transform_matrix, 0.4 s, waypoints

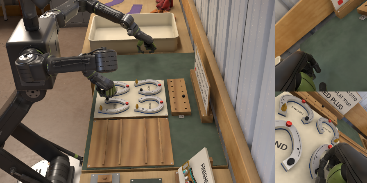R 331 -40 26, 2 -6 -100, 97 -26 3, 0, tips 17 39 107, 19 52 108, 6 43 74, -10 41 66, -21 39 60. L 537 380 43, 0 -2 -100, -100 1 0, 13, tips 17 -27 106, 17 -67 108, 6 -43 74, -10 -40 66, -21 -39 59. Base. Camera 483 -1626 1076, 0 84 -54, 100 -2 -4
right matrix: 0.260 0.965 0.017 0.331 0.964 -0.259 -0.060 -0.040 -0.053 0.032 -0.998 0.026; gripper: 0.000; thumb: 0.017 0.039 0.107; index: 0.019 0.052 0.108; middle: 0.006 0.043 0.074; ring: -0.010 0.041 0.066; little: -0.021 0.039 0.060
left matrix: -0.009 -1.000 -0.002 0.537 -1.000 0.009 -0.017 0.380 0.017 0.002 -1.000 0.043; gripper: 0.013; thumb: 0.017 -0.027 0.106; index: 0.017 -0.067 0.108; middle: 0.006 -0.043 0.074; ring: -0.010 -0.040 0.066; little: -0.021 -0.039 0.059
base: 0.000 0.000 0.000

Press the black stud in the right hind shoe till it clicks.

right matrix: 0.261 0.965 0.017 0.331 0.964 -0.259 -0.060 -0.041 -0.053 0.032 -0.998 0.011; thumb: 0.018 0.047 0.102; index: 0.020 0.044 0.104; middle: 0.006 0.043 0.071; ring: -0.010 0.041 0.063; little: -0.020 0.039 0.057
left matrix: -0.009 -1.000 -0.002 0.537 -1.000 0.009 -0.018 0.380 0.018 0.002 -1.000 0.043; ring: -0.010 -0.040 0.065
